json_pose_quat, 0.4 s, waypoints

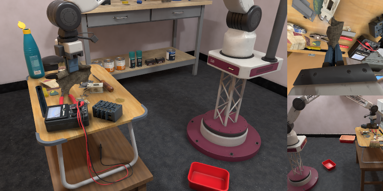R 1097 157 847, 1 0 -100, -33 94 0, 5. Camera 1232 986 1155, -41 -78 -47, -88 47 0
{"arm": {"position": [1.097, 0.157, 0.847], "rotation": [0.003, -0.166, 0.986, -0.001], "gripper": 0.005}}

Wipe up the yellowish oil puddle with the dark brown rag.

{"arm": {"position": [1.012, 0.204, 0.842], "rotation": [0.003, -0.049, 0.999, 0.000], "gripper": 0.000}}
